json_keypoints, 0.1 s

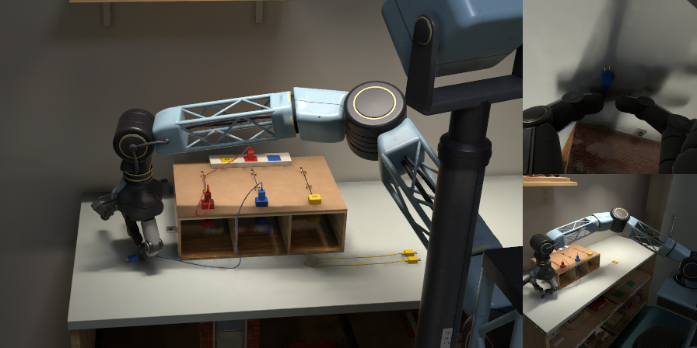R 687 528 26, 12 -1 -99, 94 33 11, 14, tips 0 -20 158, 30 124 157, 0 17 160, -30 125 157. Base. Camera -853 616 985, 87 -20 -45, -21 -98 2
{"arm": {"points": [672.7, 528.9, 145.5, 671.2, 522.2, 24.5, 702.9, 533.5, 28.2], "thumb": [0.0, -19.9, 157.8], "index": [30.3, 124.1, 157.1], "middle": [0.0, 17.3, 159.9], "ring": [-30.3, 124.8, 156.8]}, "base": [0.0, 0.0, 0.000]}

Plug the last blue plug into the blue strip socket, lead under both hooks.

{"arm": {"points": [667.5, 535.3, 130.2, 665.7, 528.6, 9.2, 697.9, 538.8, 12.9], "thumb": [0.0, -19.6, 157.0], "index": [30.3, 124.0, 157.3], "middle": [0.0, 17.5, 160.3], "ring": [-30.3, 125.2, 157.1]}, "base": [0.1, 0.0, 0.000]}
